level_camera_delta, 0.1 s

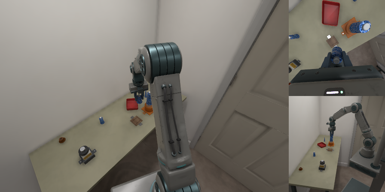R -34 562 602, 1 100 1, 95 -1 31, 34. Base. Camera 788, 0 67 74, 100 0 0

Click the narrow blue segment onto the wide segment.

R531486543500500500490 B500500500
